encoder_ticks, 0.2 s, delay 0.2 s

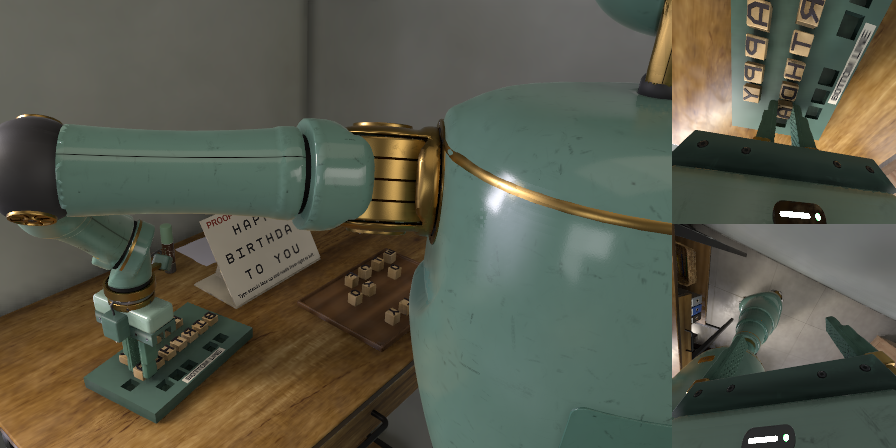R joints 4 140 3 137 151 -69 54, 272 -309 317, 0 0 -100, 0 -100 0, 110. L joints 69 112 -111 110 -112 56 -41, 152 575 38, 0 0 -100, -42 -91 0, 19. Torso joints 514. Base. Camera -517 249 643, 89 6 -46, 8 -100 3
2088,3645,2081,3607,3767,1262,2667,110,2833,3324,790,3297,779,2687,1580,19,514,0,0,2048

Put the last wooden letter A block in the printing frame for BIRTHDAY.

2089,3644,2081,3608,3766,1261,2667,110,2833,3318,780,3291,780,2673,1586,31,514,0,0,2048
